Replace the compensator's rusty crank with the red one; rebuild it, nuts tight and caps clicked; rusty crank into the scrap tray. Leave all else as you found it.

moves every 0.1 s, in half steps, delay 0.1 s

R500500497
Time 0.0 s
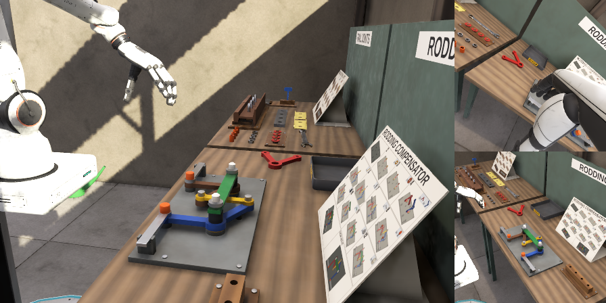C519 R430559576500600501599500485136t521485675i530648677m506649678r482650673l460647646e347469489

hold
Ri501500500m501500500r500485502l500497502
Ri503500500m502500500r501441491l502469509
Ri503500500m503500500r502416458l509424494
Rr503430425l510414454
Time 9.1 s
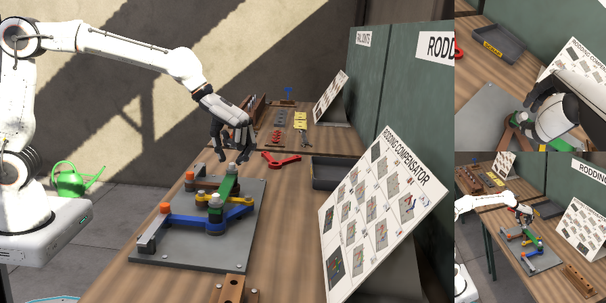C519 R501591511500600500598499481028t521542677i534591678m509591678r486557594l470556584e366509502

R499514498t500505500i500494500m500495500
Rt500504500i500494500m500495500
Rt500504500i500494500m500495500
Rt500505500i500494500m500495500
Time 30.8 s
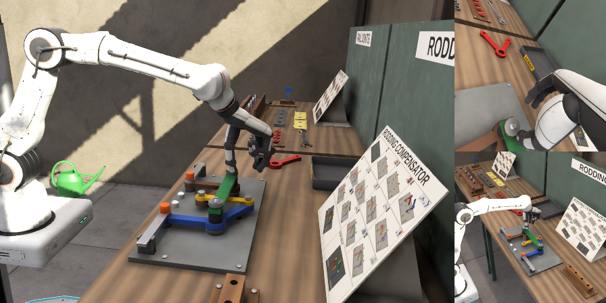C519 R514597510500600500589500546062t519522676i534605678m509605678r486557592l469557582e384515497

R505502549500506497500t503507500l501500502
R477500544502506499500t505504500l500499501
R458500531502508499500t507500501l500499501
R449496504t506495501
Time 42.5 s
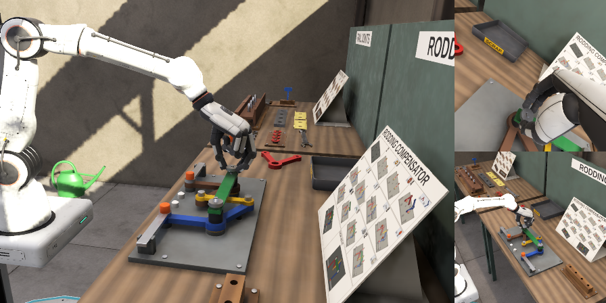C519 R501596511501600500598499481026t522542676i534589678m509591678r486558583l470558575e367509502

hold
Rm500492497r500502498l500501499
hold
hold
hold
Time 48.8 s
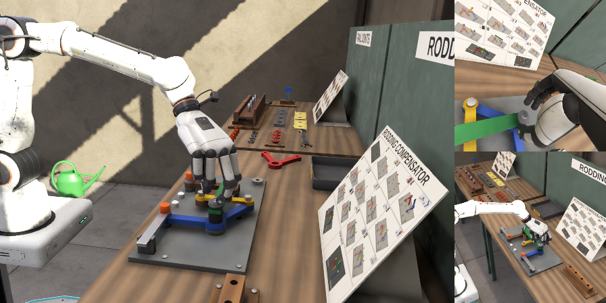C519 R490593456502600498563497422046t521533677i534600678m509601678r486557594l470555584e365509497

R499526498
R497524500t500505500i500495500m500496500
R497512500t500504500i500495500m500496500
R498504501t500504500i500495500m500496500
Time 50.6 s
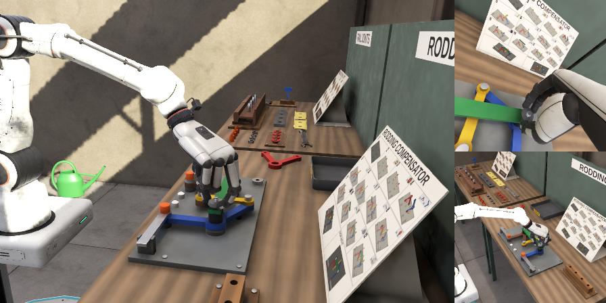C519 R490598456502600498586497449025t521543676i535589678m509590677r486558584l470558576e362508496

R499498498500460497500l500501497
R499498498500460497500r499502498
R499498498502460499500
R499498498502464499500
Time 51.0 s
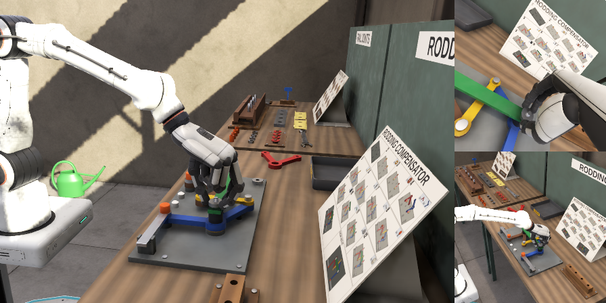C519 R490598456503600499598497478025t521543676i535589678m510590677r486559580l469559572e362508494

R499498498502468499500r500502499
R499498498502480499500
hold
hold
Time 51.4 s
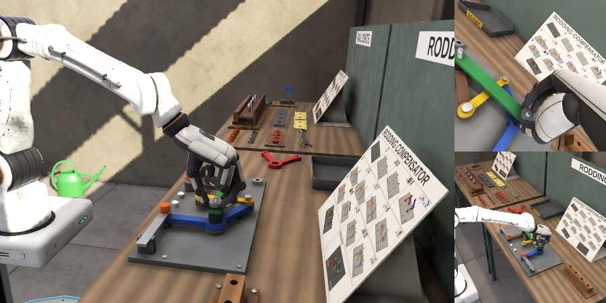C519 R490598455503600500600497501024t521543676i535589678m510589677r486561579l469559572e365509492

Rt504535487i496481493m498485493
R500496500t501514496i498493498m499494498
Rt500499500i500501500m501500500
Rt500499500i500501500m501501500
R504498499500500500500t500499500i500502500m501502500
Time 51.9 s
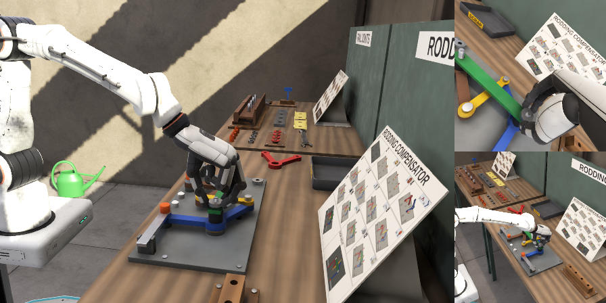C519 R490597455503600500600497501028t521541676i535590678m510591678r486561579l469559572e365509492

R510498499500500503500t500499500i500502500m500502500
R516498500t500497499i500506500m500505500r500499501l500499501
R517500499500500503500t500493499i500510500m499510500r500498506l501498505
R517500499t500491499i499512500m499513500r500498505l500498504
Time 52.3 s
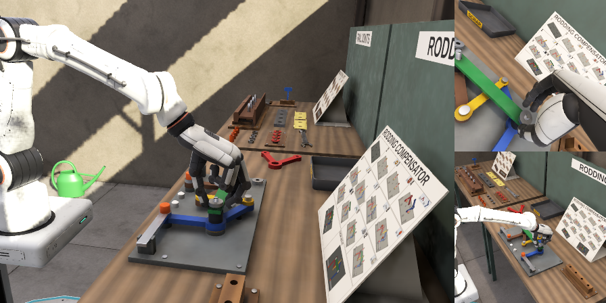C519 R493597455502600500600498501041t522532677i535594678m510595677r486560580l469559573e367510491

R517500496t499494499m499509500r500498508l501498508
R520500480500500500500r500500506l500499505
R526500465500502500500t499503500i499501500l501500504
R536498472t500506500r500500503l501500502
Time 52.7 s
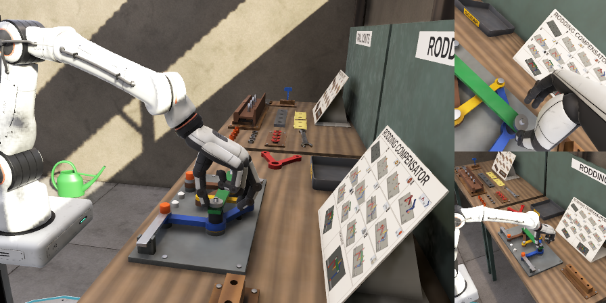C519 R498598451500600500600500500065t521519676i534605678m509605677r486559590l469556581e373512488

R546496492t500509500r500500503l501500502
R544496521500502500500t502509500r500499502l500500502
R528494542t503507500r500499502l500500502
R502494551t505504500l500499502
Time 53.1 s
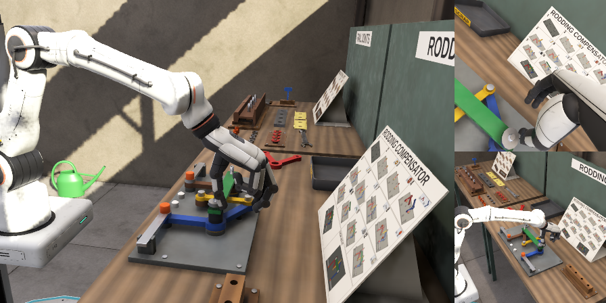C519 R507597453500600500600500500054t516530676i533605678m509605677r486558593l469556583e380514486

R479496549500504497500t508501500r500499501
R458498531t506497501
R447502508t504494501
R450506482501502502500t501489502
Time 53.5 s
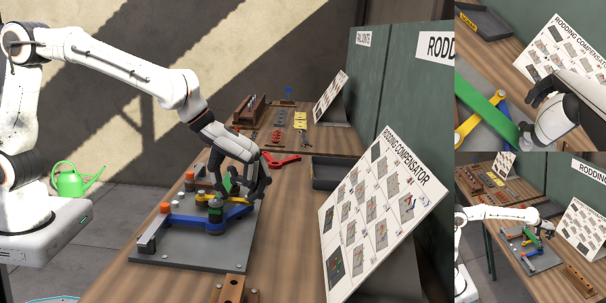C519 R502596460501600500600499498045t526539675i533605678m509605677r486557594l469555585e374512490

R465508459t496487502
R492506447500502500500t491488502
R514506446t488493501
R537502466498500501500t488503499
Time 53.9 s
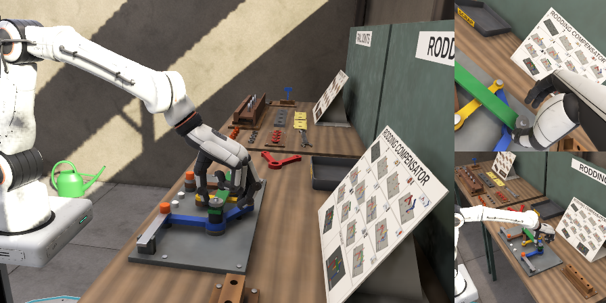C519 R497597453501600500600499496066t527517678i533605678m509605677r486557594l469555585e371511490

R548498491t493508499
R544496521500502500500t497509499
R528494539t501508499
R503494550t504505500
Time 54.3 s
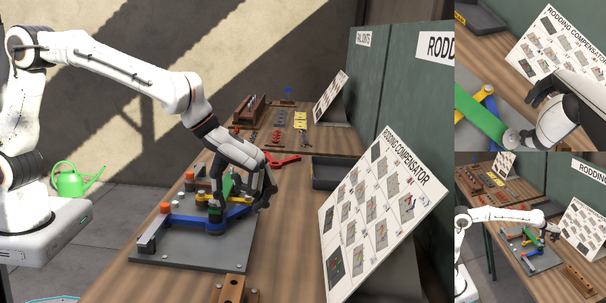C519 R506597452500600500600500496058t514526676i533605678m509605677r486557594l469555585e379514486

R478498548499502498500t507502500
R456500532t508497501
R447502508502504499500t506492502
R450506482t503485503
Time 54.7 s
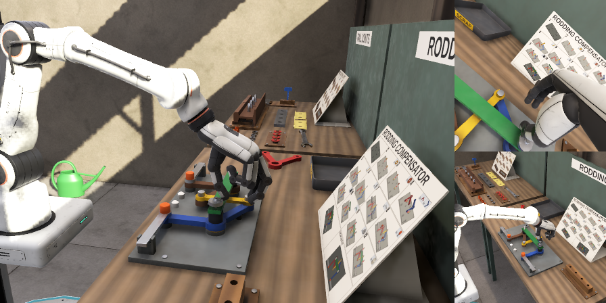C519 R501596460502600500600498494042t525542674i533605678m509605677r486557594l469555585e372511491

R462510459501502502500t498481503
R487508445t491483502
R513508444498500501500t488489501
R537502466t488501500
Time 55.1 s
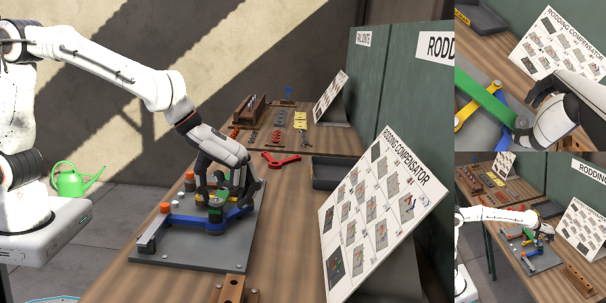C519 R497597452501600500600499493067t526517678i533605678m509605677r486557594l469555585e370511490

R548498491500502500500t493506499
R542498519t496508499
R527496540499502498500t501509499
R502496551499502498500t504507500
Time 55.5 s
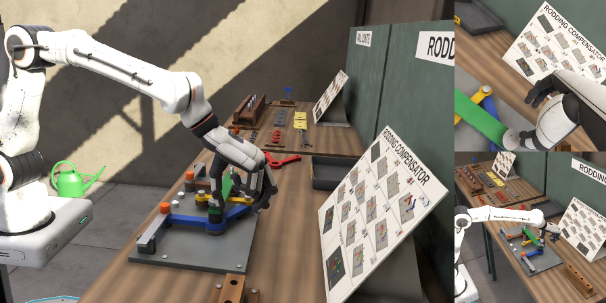C519 R506597451500600500600500492061t513523676i533605678m509605677r486557594l469555585e378514487

R479496549t508503501
R458500533502504499500t510496501
R445504510t508491502
R448504482501502502500t504484503
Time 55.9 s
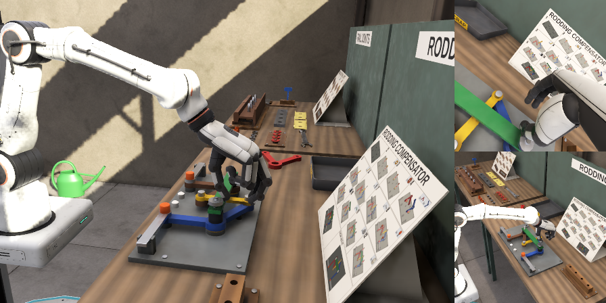C519 R502596459501600500600499490042t524542674i533605678m509605677r486557594l469555585e374512490

R464500457t497483502
R490502445498502501500t491487501
R511500448t489496500
R514500467t490504499
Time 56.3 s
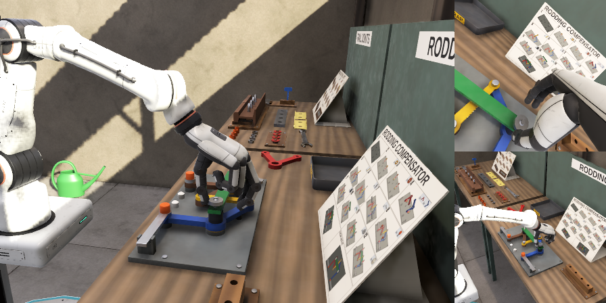C519 R497597451501600500599499489067t525517677i533605678m509605677r486557594l469555585e370511490

Rt494508499
R497498500500500500500t499507499
Rt502506500
Rt503504500
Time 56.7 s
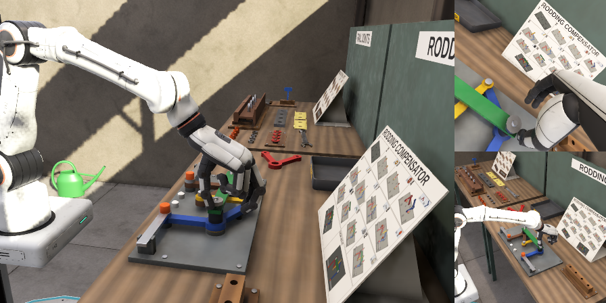C519 R498597449500600500599500489059t518525676i533605678m509605677r486557594l469555585e373512488

hold
Rt503502500
hold
R500500503t503503500
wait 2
Rt503504500
Rt504504500
R511498504
R534500503t504504500
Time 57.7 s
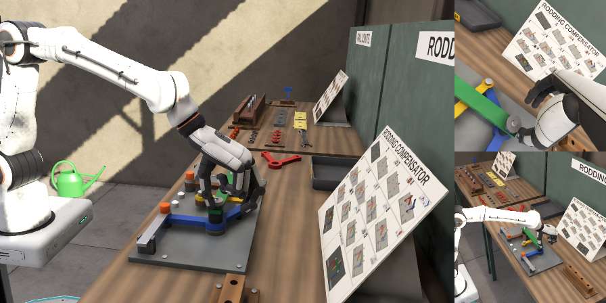C519 R498597449500600500599500489058t520526677i533605678m509605677r486557594l469555585e373512488

R544500512t505505500
R538500533502502499500t506506500
R516498550
R490498553499504498500t505499500
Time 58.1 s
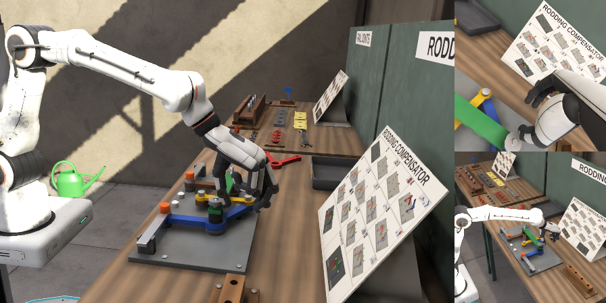C519 R507597453500600500599500489050t522534676i533605678m509605677r486557594l469555585e378514487

R467496538t502496500
R452498517t500494500
R451498492t497495500
R462500467501502502500t494493501
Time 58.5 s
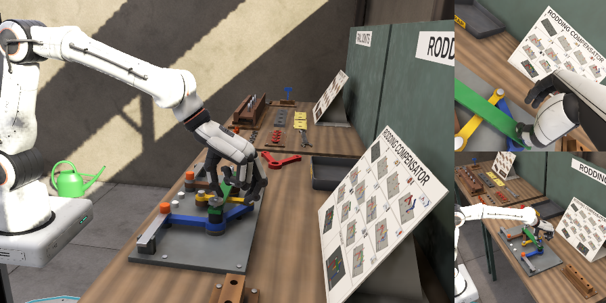C519 R500597459501600499599499487051t528533676i533605678m509605677r486557594l469555585e372511491

R481500453t492494501
R505498444t490498500
R529496457t490504499
R546498477500500500500t494509499
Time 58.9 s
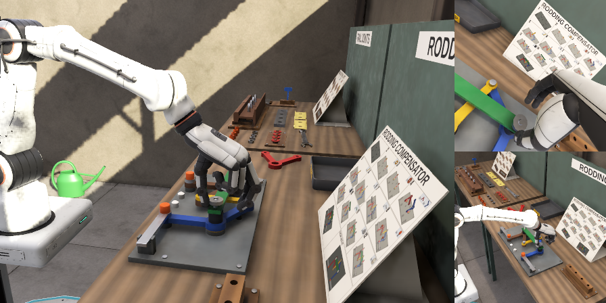C519 R497597450500600500599500486065t521519677i533605678m509605677r486557594l469555585e370511490

R549498505t499509499
R540498532t502509499
R516498544499502498500t504504500
R490498550t507501501
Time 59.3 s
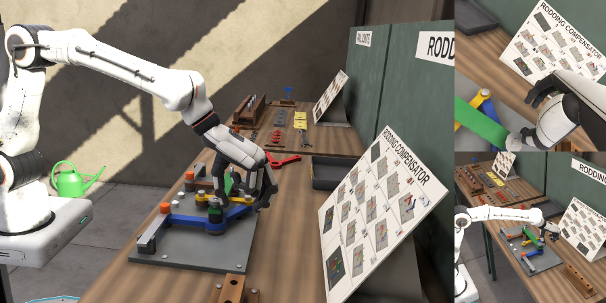C519 R506597452500600500599500486053t514531675i533605678m509605677r486557594l469555585e378514488

R468498540t508497501
R453500522t507491502
R449502493500502500500t502487502
R457500465t498487502
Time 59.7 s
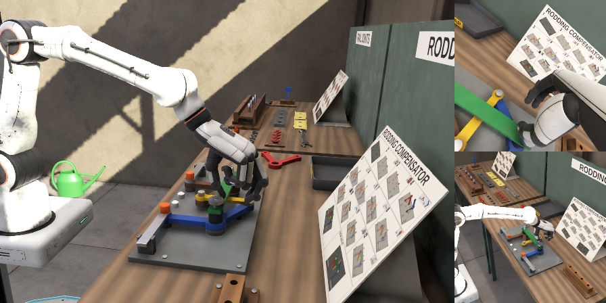C519 R500596459501600500599499485048t527536676i533605678m509605677r486557594l469555585e372511491

R480500452t494490501
R506498445500500500500t491496500
R529498457t491502499
R546498480500502500500t493508499
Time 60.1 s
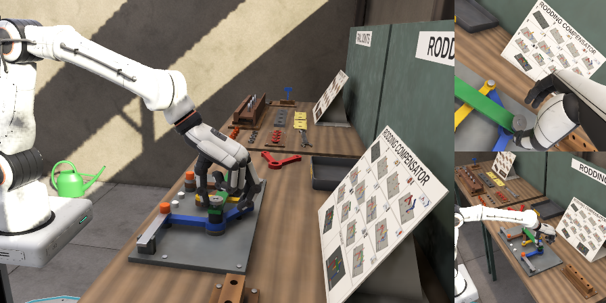C519 R497596450501600500599499484067t522517678i533605678m509605677r486557594l469555585e370511490

R546498508t498508499
R537498531t502508499
R518496545t505505500
R492498552t507500501
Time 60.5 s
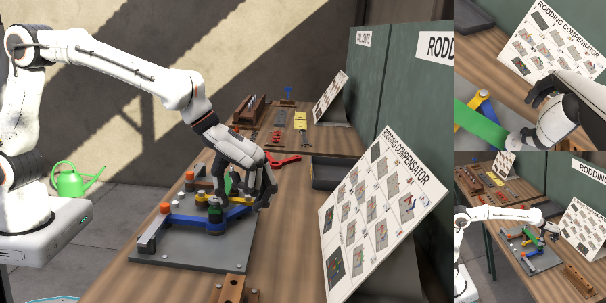C519 R506596452500600500599500483052t515532675i533605678m509605677r486557594l469555585e378513488

R469498537t506496501
R452498517500502500500t504493501
R450498490t499490501
R459498467t497492501
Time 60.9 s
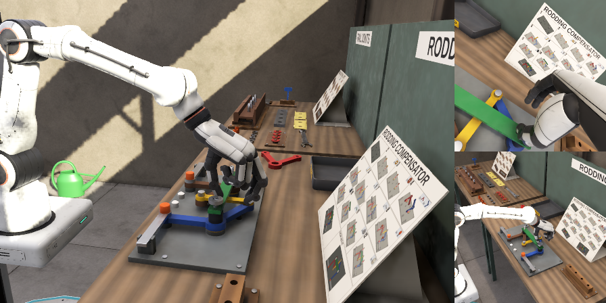C519 R500596459501600500598499482053t527531676i533605678m509605677r486557594l469555585e371511492

R480500452500500500500t493495501
R506500448t493501500
R530500461501502502500t495505499
R545498482t498507499
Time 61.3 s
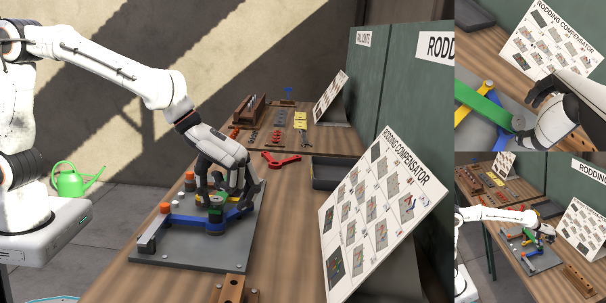C519 R497596450501600500598499482063t519520677i533605678m509605677r486557594l469555585e370510490

R543498492t501508499
R526496491t504506500
R497494484t504503500
R464494483t502500500
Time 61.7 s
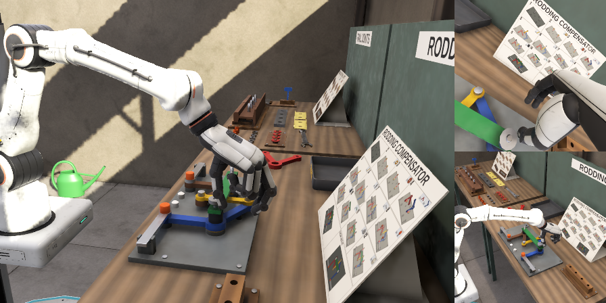C519 R505596447500600500598500481055t520529676i533605678m509605677r486557594l469555585e378513487

R449498496
R447498518
R454498539
R463498555
